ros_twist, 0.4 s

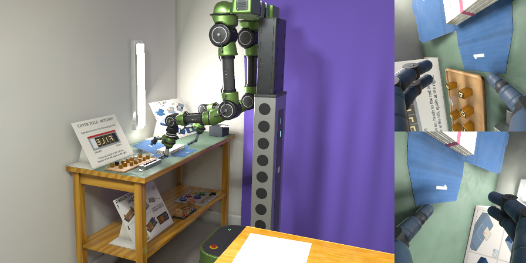R 512 -221 52, 73 30 -62, 57 23 79, 79, tips 0 -48 146, 12 48 147, -12 48 147. L 498 175 52, 75 -25 -61, -58 20 -79, 79, tips 0 48 146, 12 -48 147, -12 -48 147. Base. Camera -692 2249 618, 40 -90 -19, -91 -41 1

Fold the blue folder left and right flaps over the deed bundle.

right_twist: {linear: {x: 0.000, y: 0.007, z: 0.012}, angular: {x: 0.00, y: 0.00, z: 0.00}}
right_gripper: {position: 0.082}
right_thumb: {thumb_x: 0.000, thumb_y: -0.002, thumb_z: -0.003}
right_index: {index_x: 0.000, index_y: 0.000, index_z: 0.000}
right_middle: {middle_x: 0.000, middle_y: 0.000, middle_z: 0.000}
left_twist: {linear: {x: -0.003, y: -0.006, z: 0.011}, angular: {x: 0.00, y: 0.01, z: 0.00}}
left_gripper: {position: 0.081}
left_thumb: {thumb_x: 0.000, thumb_y: 0.002, thumb_z: 0.000}
left_index: {index_x: 0.000, index_y: 0.000, index_z: 0.000}
left_middle: {middle_x: 0.000, middle_y: 0.000, middle_z: 0.000}
cmd_vel: {linear: {x: 0.000, y: 0.000}, angular: {z: 0.000}}
